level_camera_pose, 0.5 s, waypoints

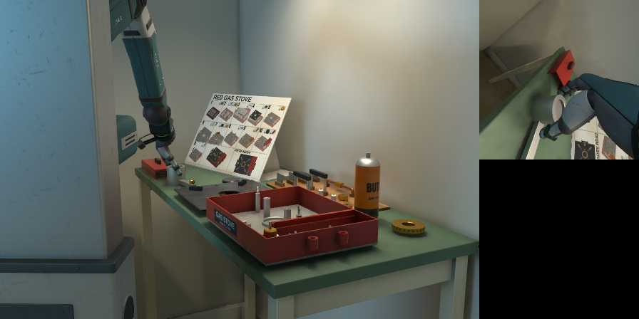R -212 333 1557, 39 91 14, -36 0 93, 78, tips 15 1 125, 21 93 126, 4 93 125. Base. Camera 383, 0 19 98, 100 1 0
R447583639539591514464500593078t500500500i500500500m500500500 B500500500

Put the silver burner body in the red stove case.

R447583639539591515464500593071t500503500i500497500m500495500
